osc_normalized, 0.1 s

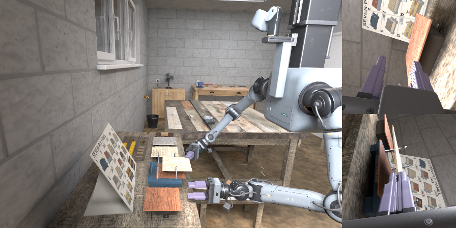R 480 -155 78, 50 86 0, 0 0 100, 2. L 503 159 80, 100 0 0, 0 0 -100, 42. Base. Camera 624 915 597, -4 -97 -24, -100 3 3

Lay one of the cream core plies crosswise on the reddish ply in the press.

[0.000, 0.000, -0.062, 0.000, 0.000, 0.000, 1.00, 0.000, 0.000, 0.000, 0.000, 0.000, 0.000, 0.11, 0.000, 0.000, 0.000]
